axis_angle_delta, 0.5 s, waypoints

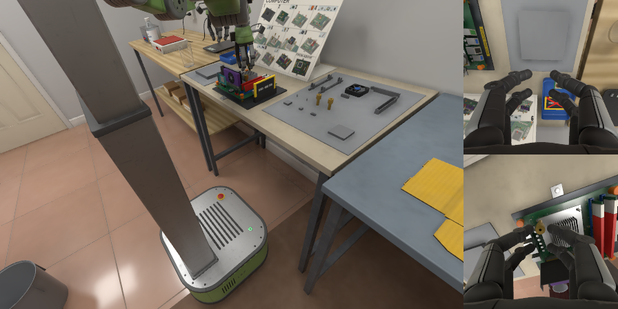R 434 180 872, -1 0 -100, -34 -94 0, 21, tips 19 -19 146, 18 18 147, -18 18 146, -18 -18 146. L 460 398 952, 0 0 -100, 4 100 0, 28, tips 18 22 146, 18 -22 147, -18 -23 147, -18 22 146. Base. Camera -132 -549 1193, 37 65 -66, 80 -59 -13

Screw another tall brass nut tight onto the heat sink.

right position: 0.4 -1.8 0.0; rotation: 0.01 0.00 1.00 66.3; gripper: 0.7; thumb: 0.0 0.6 -0.2; index: 0.0 -1.0 -0.3; middle: 0.0 -0.9 -0.3; ring: 0.0 0.9 -0.3
left position: 0.0 0.0 0.0; rotation: 0.54 -0.82 -0.21 0.1; gripper: 2.8; index: 0.0 0.1 0.0; middle: 0.0 0.0 0.0; ring: 0.0 0.0 0.0
base: 0.0 0.0 0.0
